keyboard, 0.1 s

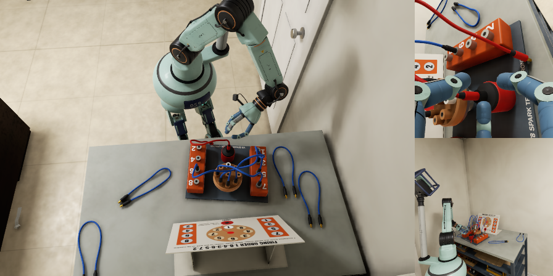R 92 1077 634, -70 56 -45, 42 83 37, 34, tips 0 -25 147, 21 13 147, -21 12 146. Base. Camera 1213, 0 87 49, 100 0 0

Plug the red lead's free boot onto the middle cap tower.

> a3 r1 w2 k3 e4 l5
